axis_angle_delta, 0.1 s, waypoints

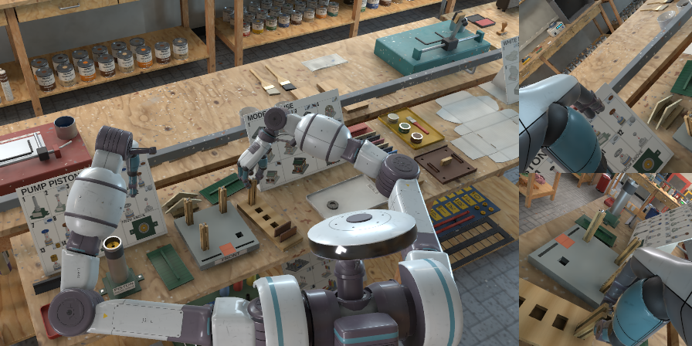R 779 147 124, 0 0 -100, -41 91 0, 5, tips 21 39 153, 25 74 154, 8 54 87. L 661 541 304, 0 0 -100, -100 0 0, 119, tips 22 14 152, 30 -130 154, 6 -130 154. Camera -663 388 1449, 74 -14 -66, -16 -99 3

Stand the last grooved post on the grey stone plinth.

right position: 0.0 0.0 0.1; rotation: -0.32 -0.94 0.06 0.5; gripper: 0.0; thumb: 0.2 2.0 -0.6; index: 0.3 -1.8 -0.7; middle: 0.0 0.0 -0.4
left position: 0.0 0.0 0.0
